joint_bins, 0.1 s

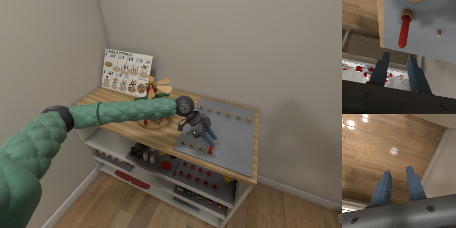R joints 94 93 -78 136 101 -101 117, 462 -473 322, 0 0 -100, 96 29 0, 25. L joints 65 37 -80 115 94 -55 -35, 619 -82 107, -16 -69 -71, 97 -22 0, 31. Torso joints 674. Base. Head 11 40. Camera 143 13 642, 75 15 -65, 19 -98 0

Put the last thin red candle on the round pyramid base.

128 128 128 128 128 128 129 59 128 128 128 128 128 128 128 73 128 128 128 128 128 128
